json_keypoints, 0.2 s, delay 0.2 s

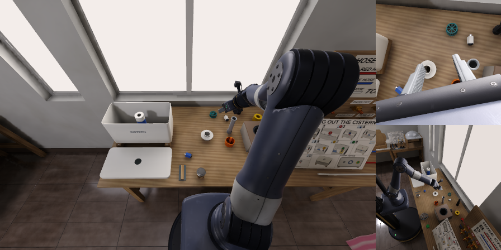R 580 -49 252, 49 24 -84, 45 -89 1, 55. Base. Camera 17 154 802, 63 0 -77, 0 -100 0
{"arm": {"points": [521.0, -78.0, 352.1, 563.2, -15.1, 251.6, 597.2, -82.4, 252.1]}, "base": [0.0, 0.0, 0.000]}

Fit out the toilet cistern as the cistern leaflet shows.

{"arm": {"points": [521.0, -155.7, 327.3, 571.3, -96.0, 228.7, 598.5, -166.2, 228.9]}}
